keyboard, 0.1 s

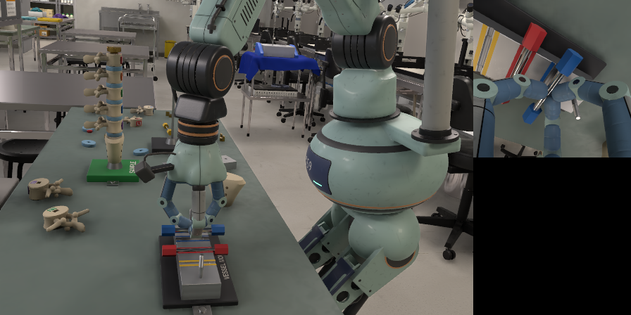R -43 336 650, 0 100 0, -20 0 98, 4, tips 0 -14 132, 7 5 133, -7 4 133. Base. Camera 378, 2 31 95, 100 -8 0

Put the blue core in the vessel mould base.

> f3 x4
